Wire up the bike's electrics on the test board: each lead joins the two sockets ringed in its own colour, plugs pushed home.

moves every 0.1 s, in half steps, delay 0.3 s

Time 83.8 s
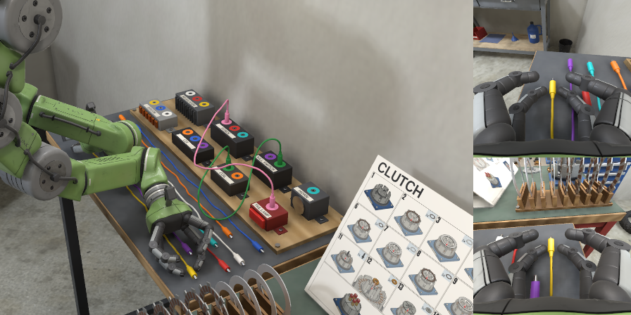C531 R481716509543541419412500453036t518474631i518526630m482516646r482484646e414657502 L401716634445541573580500560036t518526631i518474630m482485647r482515647e368654588

Rm500502501
Rr500498501
Rm500502501r500497501
Rm500502500r500495500
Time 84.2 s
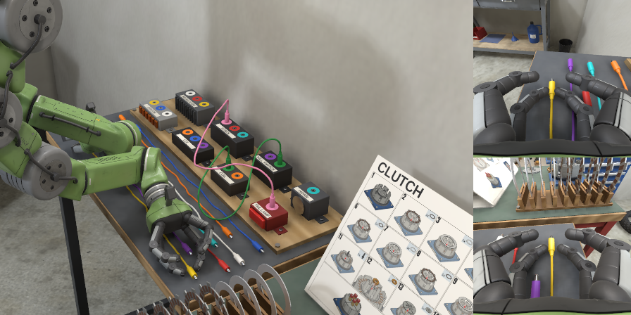C531 R481716509543541419412500453036t518474631i518526630m482516647r482485647e414657502 L401716634445541573580500560036t518526631i518474630m482489645r482511645e368654588

Rr500494500
Rr500494499
Rm500502500r500494499
Rr500496500
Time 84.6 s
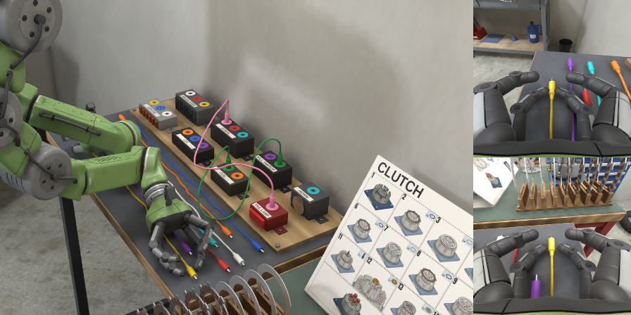C531 R481716509543541420412500453036t518474631i518526630m482516647r482484647e414657502 L401716634445541573580500560036t518526631i518474630m482489645r482511645e368654588

Rm500497500r500503501
Rm500490499r500516495
Rm500482492r500517494
R498502499m500484492
